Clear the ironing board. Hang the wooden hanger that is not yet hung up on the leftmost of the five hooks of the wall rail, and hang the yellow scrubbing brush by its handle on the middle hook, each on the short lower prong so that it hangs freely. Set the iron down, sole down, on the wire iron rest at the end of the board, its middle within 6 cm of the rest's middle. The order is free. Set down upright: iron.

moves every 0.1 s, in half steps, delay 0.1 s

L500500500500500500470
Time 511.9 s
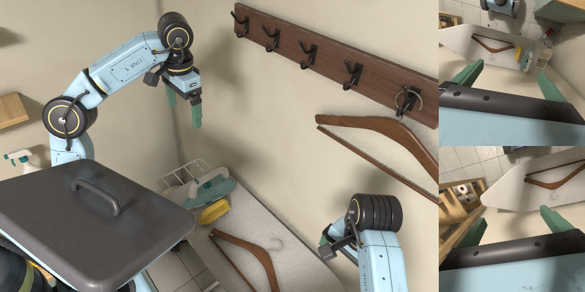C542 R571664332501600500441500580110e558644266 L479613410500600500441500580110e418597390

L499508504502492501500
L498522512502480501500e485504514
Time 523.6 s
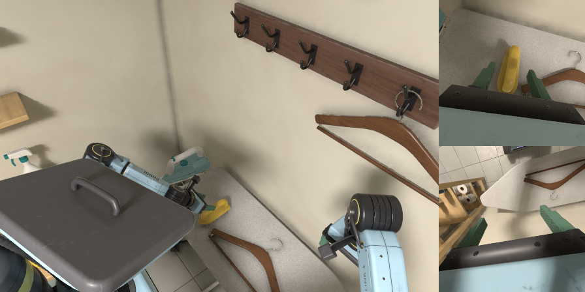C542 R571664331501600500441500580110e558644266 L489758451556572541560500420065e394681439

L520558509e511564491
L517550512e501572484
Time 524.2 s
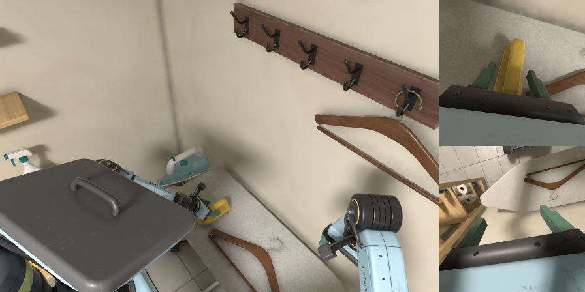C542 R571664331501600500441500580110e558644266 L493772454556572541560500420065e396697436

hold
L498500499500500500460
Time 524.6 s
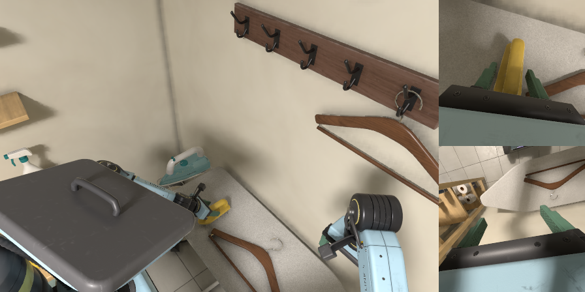C542 R571664331501600500441500580110e558644266 L494772454556572541560500420053e396698435

L500500500500500500460
L500500500500500500469
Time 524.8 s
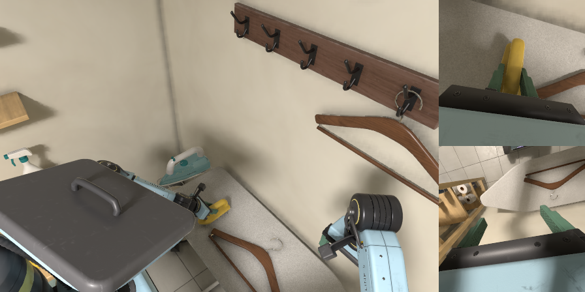C542 R571664332501600500441500580110e558644266 L494772453556572541560499420026e396698435

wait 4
L500500500
hold
L501500498
hold
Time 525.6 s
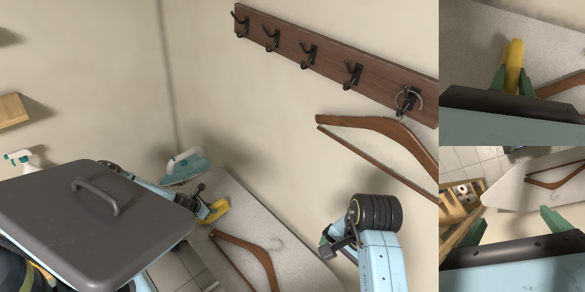C542 R571664331501600500441500580110e558644266 L494772453556572541560500420026e396698435

hold
L499472497
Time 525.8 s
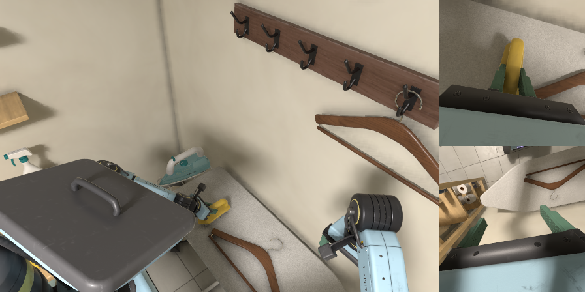C542 R571664332501600500441500580110e558644266 L494772453556572541560500420026e396698435

L496440494
L494416492501502498500
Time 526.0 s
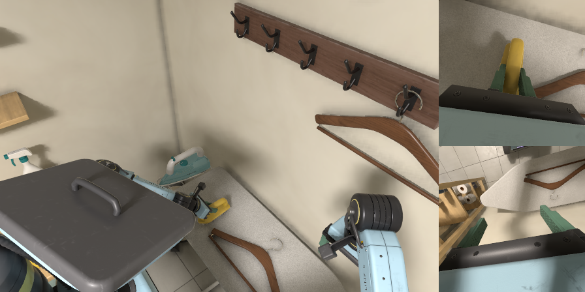C542 R571664332501600500441500580110e558644266 L493768453556572541560500420026e395697435

L497406489499506496500
L501396484498510493500
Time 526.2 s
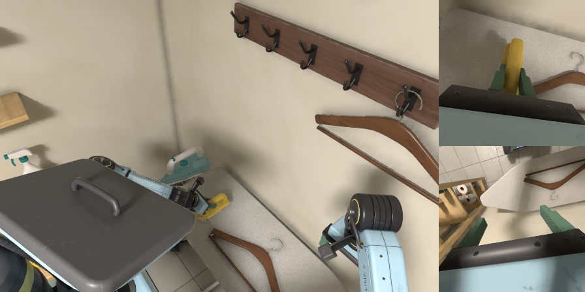C542 R571664331501600500441500580110e558644266 L493759452557572540559499419026e392693436

L507388477497512489500
L514384471497518484500
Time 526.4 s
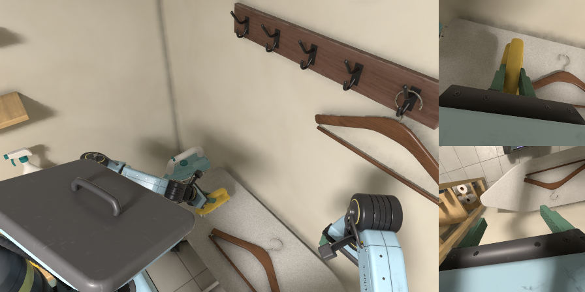C542 R571664332501600500441500580110e558644266 L493747450560570537555497417026e389689436

L517380466498522480500
L518378464496524480500
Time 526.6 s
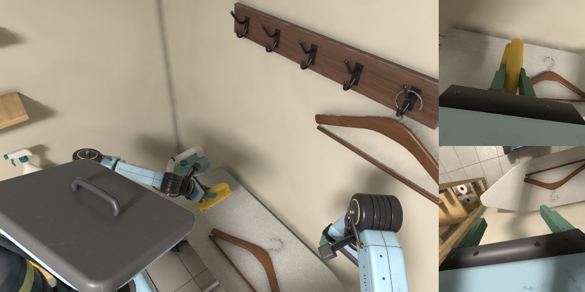C542 R571664332501600500441500580110e558644266 L495731445569565530547491412026e383682436

L518378464496524480500
L519376466497524478500
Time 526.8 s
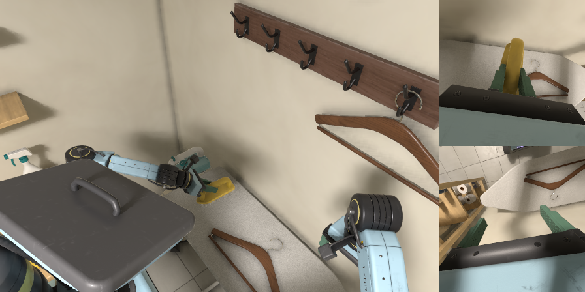C542 R571664332501600500441500580110e558644266 L496721442575562525540488409026e381680435

L522376465495524477500e484470497
L525376468493524475500e494476498
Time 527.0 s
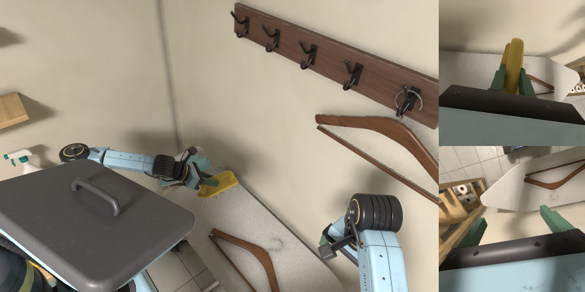C542 R571664332501600500441500580110e558644266 L498707438581556517531483406026e379677435

L530376472492524472500e501484503
L535378477488524471500e512488508
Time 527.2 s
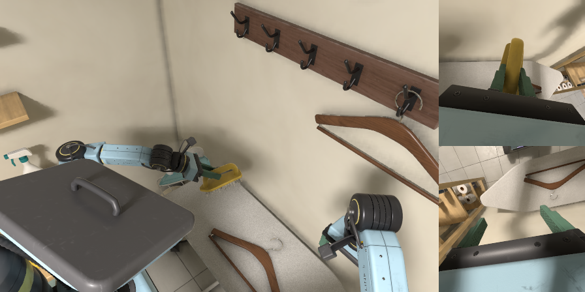C542 R571664331501600500441500580110e558644266 L501694435587548508520478404026e378674434

L540376481485522470500e524492510
L543378484483522469500e537494516
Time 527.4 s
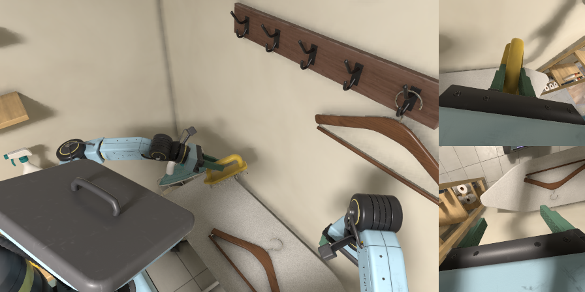C542 R571664332501600500441500580110e558644266 L506677432593536495506470405026e381672436

L546380487481520467500
L549382491479520466500
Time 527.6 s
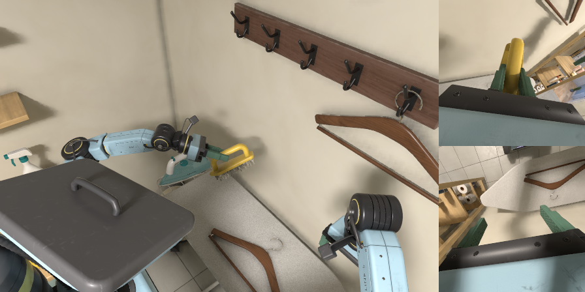C542 R571664332501600500441500580110e558644266 L510667431595527487497465406026e383672436

L550388495477518465500
L552388500476518465500
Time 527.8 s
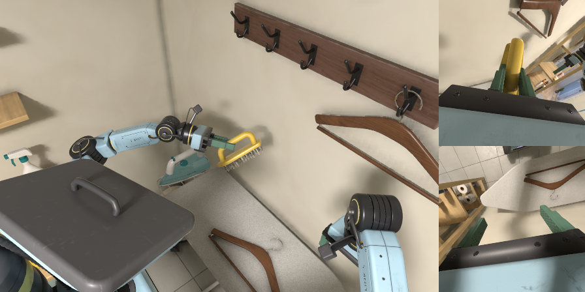C542 R571664331501600500441500580110e558644266 L515654430597514478486459410026e389672438

L554390503476518465500
L555392505474516464500
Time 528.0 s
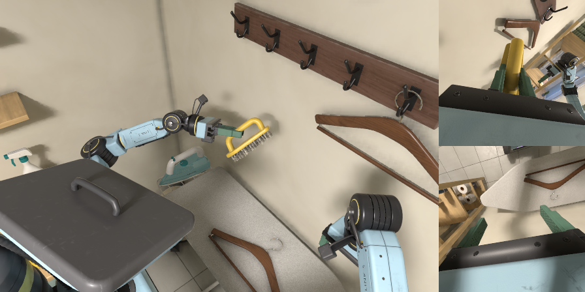C542 R571664332501600500441500580110e558644266 L521642430596499471474453416026e398674440

L556394508472516464500
L558398510471516466500
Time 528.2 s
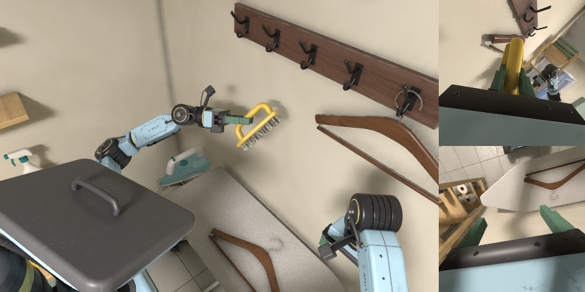C542 R571664332501600500441500580110e558644266 L528627431591479465459448425026e415679441

L557400512471516466500
L555404513471514466500
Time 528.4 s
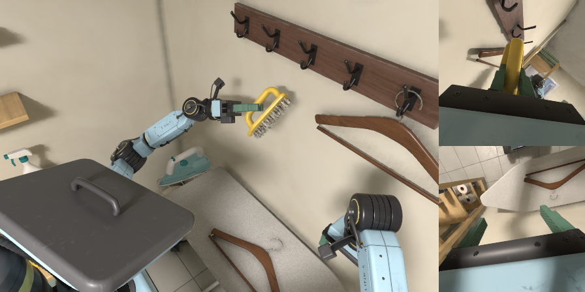C542 R571664332501600500441500580110e558644266 L533619432587467463451447431026e421680440

L552410515472514468500
L540428513477510474500
